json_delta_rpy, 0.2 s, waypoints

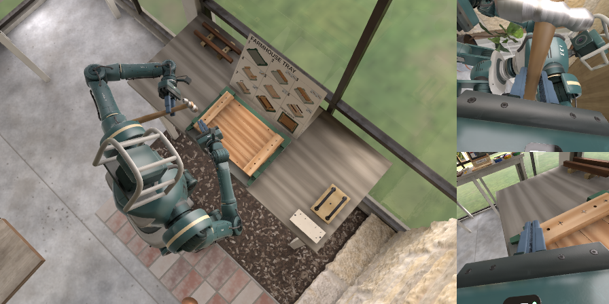R 355 187 78, 14 94 -32, 99 -15 0, 2. L 267 244 240, -52 -85 8, -25 24 94, 23. Base. Camera 164 -442 1744, 12 26 -96, 80 -60 -6

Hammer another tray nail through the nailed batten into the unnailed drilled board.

{"right": {"position": {"x": -1.0, "y": -1.0, "z": -11.9}, "rotation": {"roll": -0.3, "pitch": 0.1, "yaw": 0.0}, "grip": 0.00}, "left": {"position": {"x": -0.5, "y": 0.1, "z": 1.1}, "rotation": {"roll": -0.3, "pitch": -0.2, "yaw": 0.1}, "grip": 0.01}, "base": {"forward": 0.0, "left": -0.1, "turn_left": 0.0}}
